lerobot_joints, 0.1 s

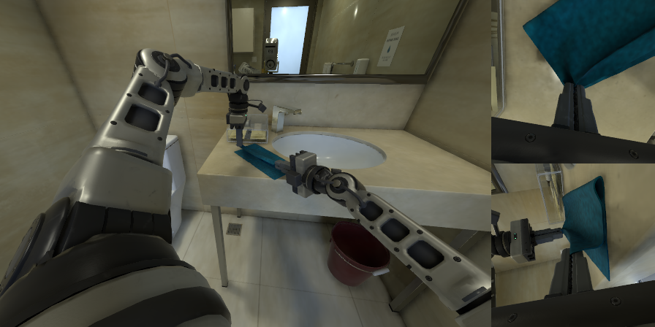R joints 72 -19 -80 53 -75 18 -134, 454 361 838, 14 97 -21, 6 -22 -97, 2. L joints -42 126 16 55 130 -82 -64, 451 569 842, 0 0 -100, -70 -71 0, 2. Torso joints 207. Camera 95 71 1105, 53 68 -51, 79 -61 0
{"right_j1.pos": 72.0, "right_j2.pos": -19.2, "right_j3.pos": -80.2, "right_j4.pos": 53.3, "right_j5.pos": -74.6, "right_j6.pos": 18.1, "right_j7.pos": -134.5, "right_grip.pos": 2, "left_j1.pos": -42.5, "left_j2.pos": 125.9, "left_j3.pos": 16.5, "left_j4.pos": 55.1, "left_j5.pos": 129.5, "left_j6.pos": -81.6, "left_j7.pos": -64.1, "left_grip.pos": 2, "t1.pos": 207.3}

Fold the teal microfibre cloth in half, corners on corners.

{"right_j1.pos": 72.0, "right_j2.pos": -19.1, "right_j3.pos": -80.4, "right_j4.pos": 53.5, "right_j5.pos": -74.7, "right_j6.pos": 18.0, "right_j7.pos": -134.2, "right_grip.pos": 0, "left_j1.pos": -42.3, "left_j2.pos": 125.7, "left_j3.pos": 16.4, "left_j4.pos": 55.5, "left_j5.pos": 129.3, "left_j6.pos": -81.4, "left_j7.pos": -64.2, "left_grip.pos": 4, "t1.pos": 207.2}
